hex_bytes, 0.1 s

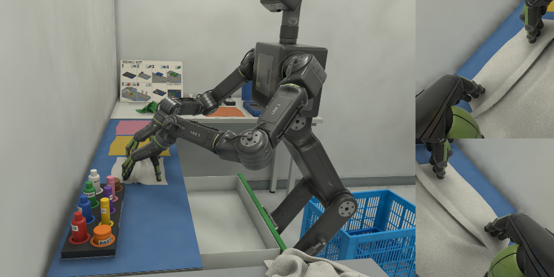R -224 506 1241, -1 100 -1, -92 -1 -40, 95, tips 14 -7 124, 21 103 125, 4 103 125, -13 104 122, -28 102 104. L -198 505 1066, -3 100 0, 100 3 -7, 95, tips 14 7 124, 21 -102 125, 4 -103 125, -12 -103 122, -28 -101 104. Base. Camera 1321, 2 32 95, 100 -5 0

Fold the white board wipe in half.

8008008008168017FF0008008008008008008008008008008008008008008008008078077F97D77FB80100080B8157F7800800800800800800800800800800800800800800800
